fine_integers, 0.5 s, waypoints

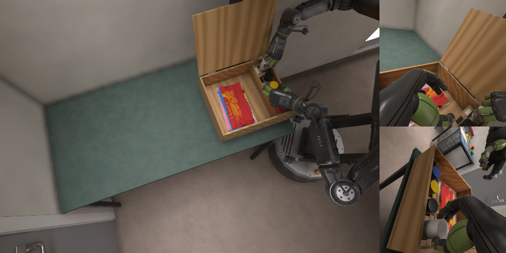R 538 -81 150, 35 9 -93, -24 97 1, 34, tips 15 21 125, 24 70 125, 6 71 125, -10 43 56, -22 42 51. L 492 106 254, 25 -77 -59, -95 -31 1, 46, tips 15 -17 125, 24 -77 125, 6 -77 125, -10 -40 66, -21 -39 59. Base. Camera 648 696 1194, 13 -30 -95, -95 -32 -3
53806,-8086,14958,-3293,27588,717,3426,1496,2131,12453,2376,7009,12525,609,7105,12519,-1009,4344,5580,-2184,4156,5107,49194,10645,25351,19488,-14032,9822,4563,1467,-1651,12451,2369,-7707,12529,596,-7721,12541,-953,-4004,6564,-2091,-3870,5918,0,0,0

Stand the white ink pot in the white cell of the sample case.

53806,-8086,13758,-3146,27636,632,1981,1606,3616,12156,2263,6288,12434,597,6482,12330,-1022,4373,5557,-2144,4155,5108,49218,10600,25347,19500,-14023,9842,4617,1480,-1580,12453,2368,-7721,12530,614,-7652,12553,-958,-3994,6565,-2141,-3859,5810,0,28,-1
